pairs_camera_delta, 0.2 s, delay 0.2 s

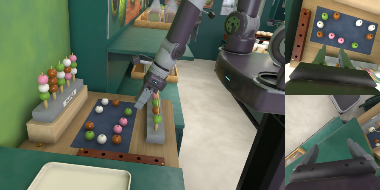R 245 -283 1111, -9 90 42, -50 32 -80, 94. L -12 24 769, -49 79 37, 1 -41 91, 42. Base. Camera 450, 9 -90 -42

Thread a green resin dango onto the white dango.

R: position x=-1 y=+0 z=+1 rotation rx=-0.1 ry=+0.0 rz=+0.0 | L: position x=-38 y=-24 z=+88 rotation rx=+0.4 ry=+0.4 rz=-3.3 | base forward=+0 left=+0 turn_left=+0.0
